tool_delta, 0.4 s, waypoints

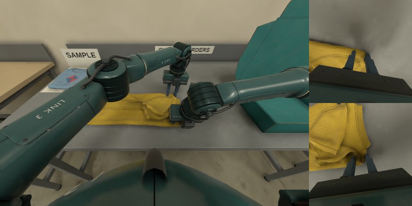R 97 361 255, -7 93 35, 100 7 1, 29. L 89 363 430, -8 100 -4, 100 8 0, 29. Base. Head 0 45. Camera 379, 0 71 71, 100 0 0

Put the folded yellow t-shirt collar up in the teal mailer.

R499495502503500501488 L500495501504500500489 B500500500
